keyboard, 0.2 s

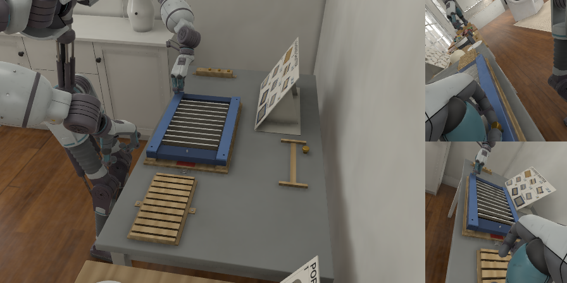R -271 745 933, 0 100 0, 61 0 79, 29, tips 24 24 134, 24 93 136, 9 55 93. L -148 871 1568, -1 100 -7, 18 7 98, 1, tips 25 -42 132, 27 -70 135, 9 -56 78. Base. Camera 1736, 0 59 81, 100 0 0

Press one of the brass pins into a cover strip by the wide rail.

L> x1 thumb 0 -2 -1 index 0 1 0
